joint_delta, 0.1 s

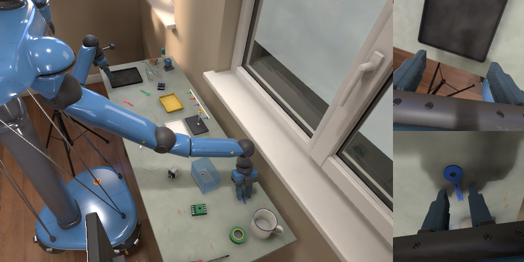R joints 27 47 41 -23 -84 80, 599 -572 20, -10 -38 -92, 97 -26 0, 32. L joints 39 -6 137 0 -111 140, 343 424 101, 27 21 -94, 1 -98 -21, 94. Torso joints 591. Base. Camera 88 -947 1007, 38 58 -72, 87 -50 6

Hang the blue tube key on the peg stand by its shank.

R502502488500511502500 L499500500499500500500
